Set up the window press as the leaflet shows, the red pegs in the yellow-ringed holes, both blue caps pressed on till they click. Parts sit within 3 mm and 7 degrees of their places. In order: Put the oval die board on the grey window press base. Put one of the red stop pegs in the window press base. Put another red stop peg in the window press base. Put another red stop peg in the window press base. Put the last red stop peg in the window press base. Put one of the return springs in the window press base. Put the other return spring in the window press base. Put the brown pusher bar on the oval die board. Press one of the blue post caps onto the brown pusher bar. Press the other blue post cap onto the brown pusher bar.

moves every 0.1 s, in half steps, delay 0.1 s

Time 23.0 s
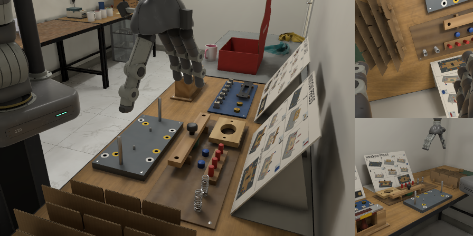C528 R492555388500600500563500578152t500408676i530590678m500590678r470590678e403469428

hold
B495500500
B483500500
B471500500
B469500500
B478500500
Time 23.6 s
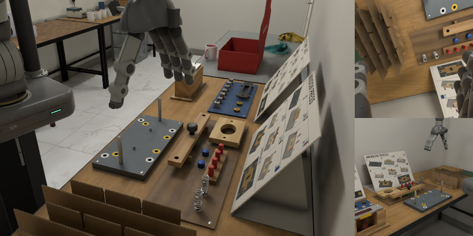C528 R484555395500600500563500578152t500408676i530590678m500590678r470590678e395469434

hold
hold
hold
hold
hold
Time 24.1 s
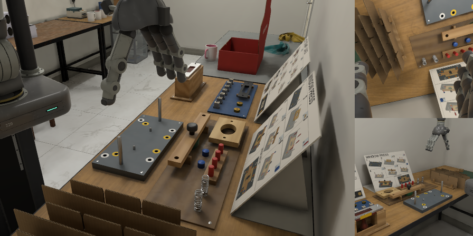C528 R482555396500600500563500578152t500408676i530590678m500590678r470590678e394469436

Rt500496498i500504498m500504498r500504498
Rt500488492i500512493m500512493r500512493
Rt500479486i500520488m500520488r500520488
Rt500476482i500524485m500524485r500524485
Rt500481485i500518487m500518487r500518487
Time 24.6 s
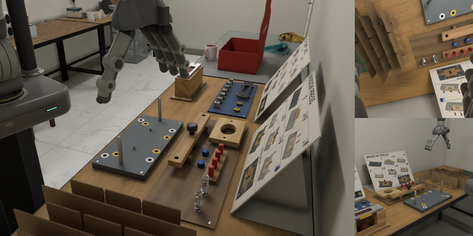C528 R482555396500600500563500578152t500394668i530605670m500605670r470605670e394469436

Rt500490490i500510492m500510492r500510492
hold
Rt500498498
Rt500501502i500497502m500497502r500497502
R508508511500498500500t500510510i500488508m500488508r500488508
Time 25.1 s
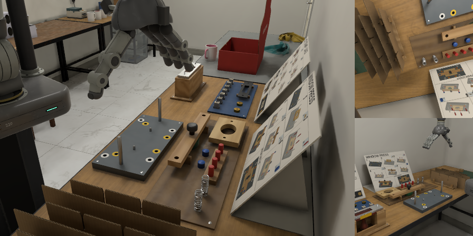C528 R482555396500600500563500578152t500381656i530618661m500618661r470618661e394469436

R521518527t500511511i500487509m500487509r500487509
R536532545500496500500t500513510i500489507m500489507r500489507
R547542561500492500500i500494504m500494504r500494504
R552548570500492500500t500507503i500496502m500496502r500496502
R556548572500492498500t500502501i500499501m500499501r500499501
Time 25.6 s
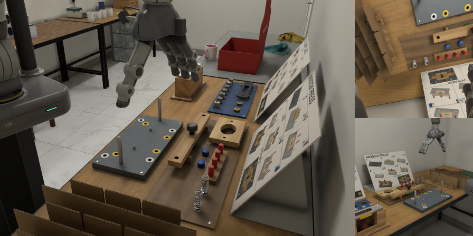C528 R493564409499600500559500581152t500395668i530603670m500603670r470603670e401471435

R556548572500490498500t500501501i500499500m500499500r500499500
R556548572500490498500t500506504i500497502m500497502r500497502
R556548572500492498500t500512506i500493503m500493503r500493503
R557550574502492498500t500512506i500493503m500493503r500493503
R557550574502492498500t500495498i500503499m500503499r500503499
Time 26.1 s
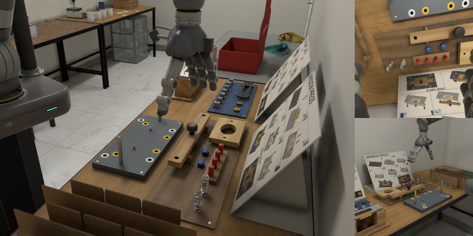C528 R507577428499600500552501585152t500403672i530598672m500598672r470598672e412475434

R556548572500492498500
R556548572500492498500t500491495i500505498m500505498r500505498
R557550574502490498500
R556550572502490498500
R556548572500492498500
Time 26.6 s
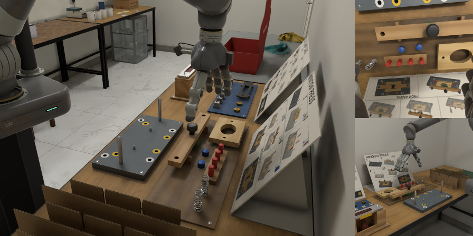C528 R524592450499600500544500590152t500396669i530602671m500602671r470602671e433487438

R556548572500492498500
R556550572500492498500
R556550570502492498500
R556550570502492498500
R554550566500492498500
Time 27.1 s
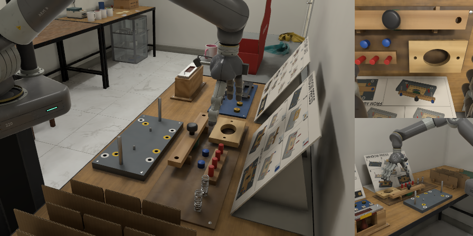C528 R538605469499600500538500592152t500396668i530602671m500602671r470602671e447500445

R549550561500492498500
R536544545502494498500
R522536525
R510522509499498496500
hold
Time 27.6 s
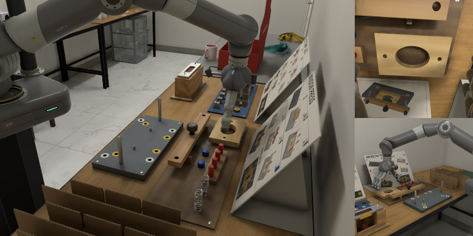C528 R548617481500600499533501594152t500396668i530602671m500602671r470602671e458517454

hold
R502498498502500500500
hold
hold
R494512499
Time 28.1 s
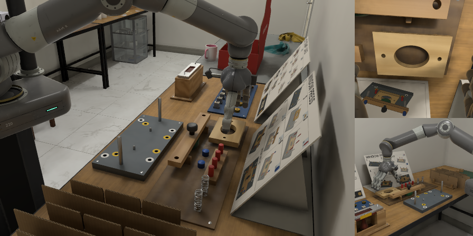C528 R548617481500600500533500594152t500396668i530602671m500602671r470602671e458517453

R491528497
R491538497
R492540499500502500500t500502502i500495503m500495503r500495503
R494536499t500503502
R498532500t500507504i500491505m500491505r500491505
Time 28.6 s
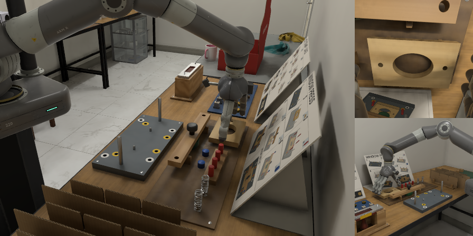C528 R546626481500600500534500594152t500396669i530600672m500600672r470600672e459518453

R500520500t500512506i500489505m500489505r500489505
R500510500t500510506i500490504m500490504r500490504
Rt500507504i500491502m500491502r500491502
R500502500t500506502i500493501m500493501r500493501
Rt500499499i500498501m500498501r500498501
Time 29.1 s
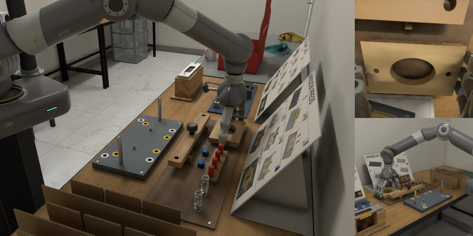C528 R546630481500600500534500594152t500406674i530587677m500587677r470587677e460520453

Rt500505502i500497502m500497502r500497502
Rt500512505i500493503m500493503r500494503
Rt500514506i500492503r500492503
R498498498t500517507i500489502m500489502r500489502
R498482498
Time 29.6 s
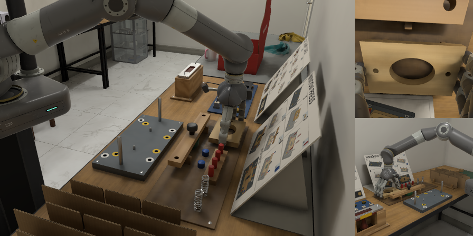C528 R546630481500600500534500594152t500406675i530586678m500586678r470586678e460520453

R498460498
R496430501i500492502m500492502r500492502
R492408499
R481398495
R466402491
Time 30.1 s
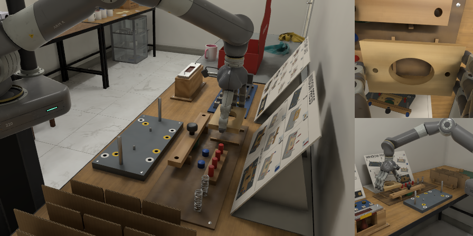C528 R544613481500600500534500594152t500405675i530585678m500585678r470585678e456513452

R445418487
R424438480
R409472479
R401504476
R399524476
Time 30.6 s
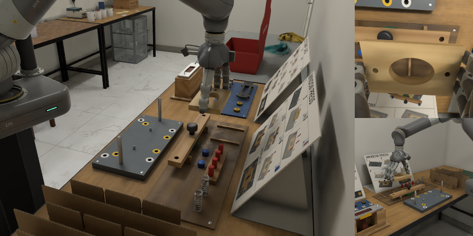C528 R525598476501600500534499594152t500405675i530585678m500585678r470585678e440492448

R401528476
R401530478
R401532478
R401532476
R403532476
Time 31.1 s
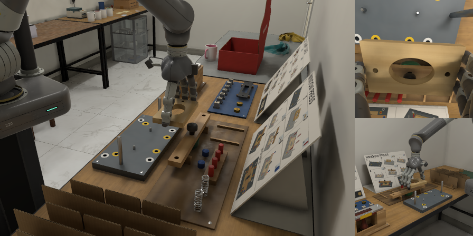C528 R498607469501600500534500594152t500405675i530585678m500585678r470585678e423480444

R409534479500498502500
R418536481
R441534487
R466528491
R485516496
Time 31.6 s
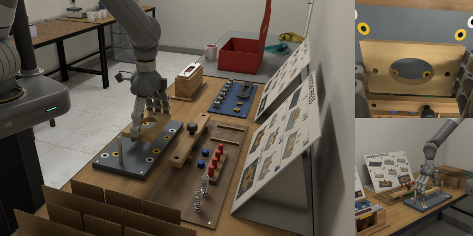C528 R476617464500600500533500594152t500405675i530585678m500585678r470585678e413474443

hold
hold
hold
R495510505498500500500
R487522508
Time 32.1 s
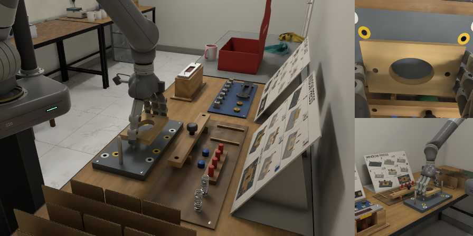C528 R475618464500600500533500594152t500405675i530585678m500585678r470585678e413474443

R487524510496502501500
R489520508
R492518503
R496516501
R500516500
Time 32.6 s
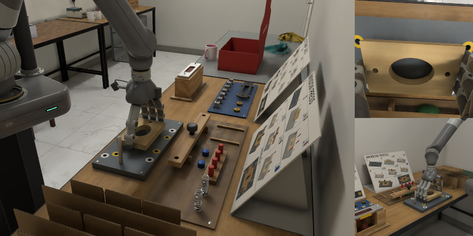C528 R473625466499600498534502594152t500405675i530585678m500585678r470585678e418477445

R500518500
R500514500
R500510500
hold
hold
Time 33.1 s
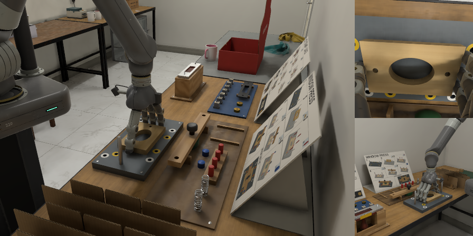C528 R473628466499600498534502594152t500405675i530585678m500585678r470585678e420478445

hold
R500500500t500509504i500496501m500496501r500496501
Rt500499500i500500501m500500501r500500501
Rt500499499i500501500m500501500r500501500
Rt500498498i500503500m500503500r500503500
Rt500497498i500504500m500504500r500504500
Rt500493496i500510497m500510497r500510497
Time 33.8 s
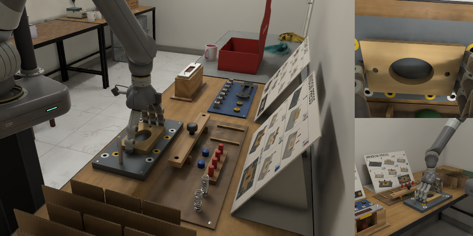C528 R473628466500600498534502594152t500403673i530587678m500587678r470587678e421478445

Rt500489493i500514493m500514493r500514493
Rt500494495
Rt500497498
hold
hold
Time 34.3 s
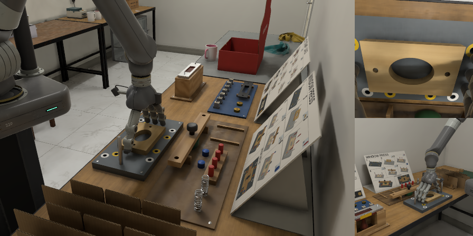C528 R473628466499600498534502594152t500395668i530602671m500602671r470602671e421478445

hold
hold
R500498500
R500492500
R500482500
R504464499
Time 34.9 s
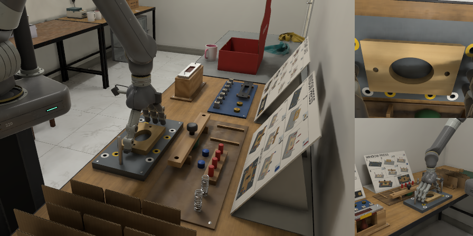C528 R473627466499600498534502594152t500395668i530602671m500602671r470602671e420478445

R510442496
R511438494
R511450494
R508468497
R504486499
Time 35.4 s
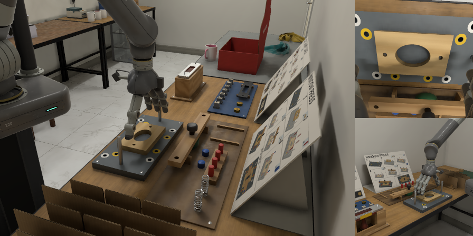C528 R475614465500600498534502594152t500395668i530602671m500602671r470602671e411473444

hold
hold
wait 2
Rt500501500i500501499r500501499
Rt500504502i500507497m500497502r500507496
Rt500508505i500513493m500492505r500515492
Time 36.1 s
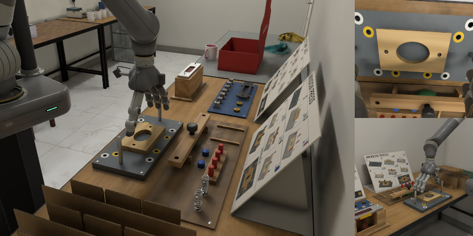C528 R475612465499600498534502594152t500396669i530603670m500602671r470603670e410473444

Rt500510507i500517489m500489507r500519488
Rt500509506i500511493r500514491
Ri500507495r500508494
Ri500504497
Ri500504497r500501499
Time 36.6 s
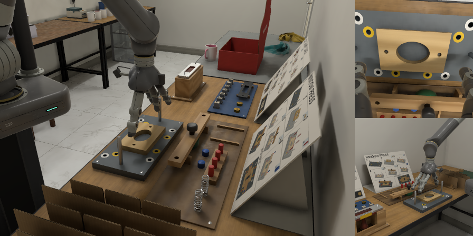C528 R475612465499600498534502594152t500406675i530621660m500592678r470624658e410473444

Rt500501500m500499500
R500494500t500509500m500491500
R502486498t500512500m500488500
R507476493500502500500t500511500m500489500
R516468485500506500500t500509499m500489499
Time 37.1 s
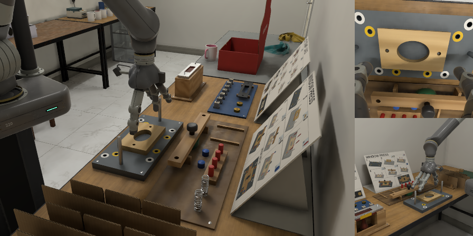C528 R476610465499600498534502594141t500417677i530625657m500581678r470624657e409472444

R528470473502510498500t500507499m500489499
R538480463502514498500t500507500m500489500
R545490456502516500500t500507499m500487500
R547500456502518500500t500507500m500487501
R547506454502518498500t500507500m500488500
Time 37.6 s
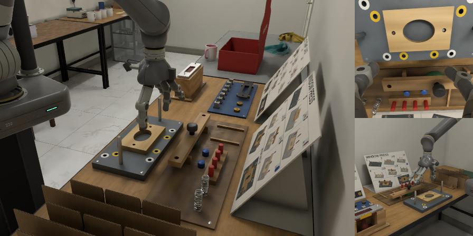C528 R486605456500600500545500589112t500427676i530625657m500563678r470625657e409473442

R547510454502516498500t500508500m500488500
R549512455502516498500t500509500m500488500
R549512453502518498500t500510500m500488500
R547512454502518498500t500510500m500488500
R545514454502516498500t500510500m500488500
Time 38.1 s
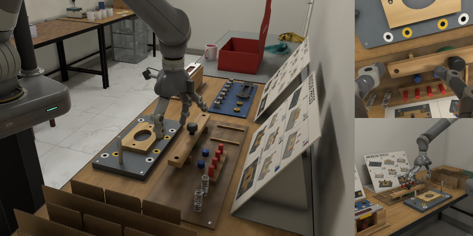C528 R499608443501600501560498580083t500439676i530625657m500545678r470625657e419478436

R545514456502516498500t500510500m500488500
R547514456501518496500t500509500m500488500
R547514456501518496500t500511500m500488500
R547514456502516498500t500512500m500495500
R547514456502516498500t500512500m500495500
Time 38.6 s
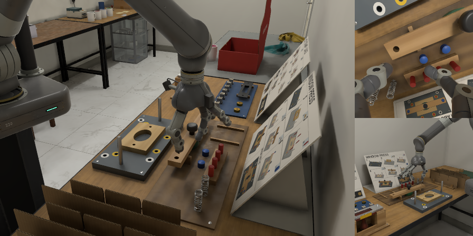C528 R514612429503600503573495568049t500454676i530625657m500526678r470625657e430487430

R545516456502516498500t500512500m500496500
R538518461502514498500t500513500
R533518468502512498500t500513500
R523518478502508498500t500502499m500497499
R512518488500504498500t500505498i500497502m500490497r500496503
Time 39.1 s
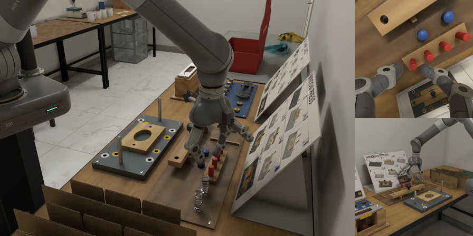C528 R524616420505600504581494558029t500470676i530625657m500523678r470625657e437493426

R505514495t500502499i500500499m500498499r500500499
Rt500508499i500498502m500493498r500498502
R500500500500500498500t500512497i500495505m500488495r500495504
Rt500501501i500501499m500505502r500502499
Rt500499501m500509503
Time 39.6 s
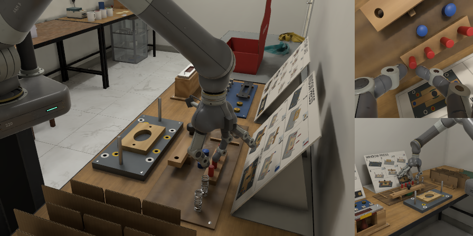C528 R525619419506600504582493557009t500479674i530621660m500511674r470621660e439495425

R500506500t500497502i500504496
R500516500i500503497
R500522500i500503497
R500524500
R500518500t500505500i500506495m500495500
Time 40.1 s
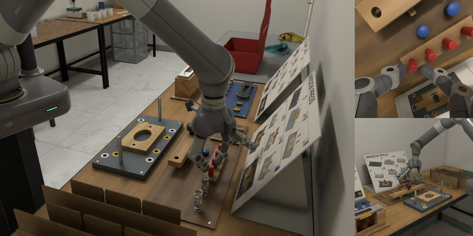C528 R525622419506600504582493557023t500475676i530619662m500522678r470625657e440497424

R498512500
R498506500t500505500m500495500
Rt500505500m500496500
Rt500502499i500501499m500497499
Rt500505498i500497502m500491497r500497503
